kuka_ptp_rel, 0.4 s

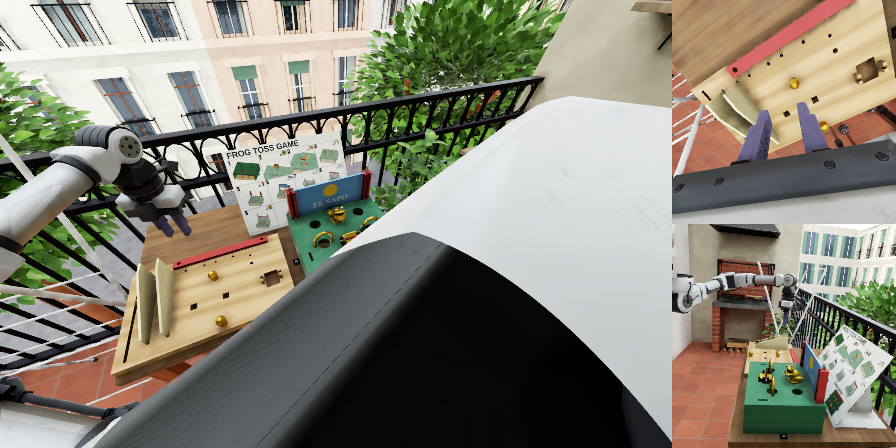R joints -46 102 84 95 77 95 -12, 763 -27 223, -1 0 -100, -62 -79 0, 31. Torso joints 606. Base. Camera 228 -55 638, 49 -47 -73, -69 -72 0

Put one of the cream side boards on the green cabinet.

PTP_REL {A1 -5.46, A2 -1.59, A3 2.95, A4 -4.49, A5 2.31, A6 -1.52, A7 -2.07}
GRIP(34.4)
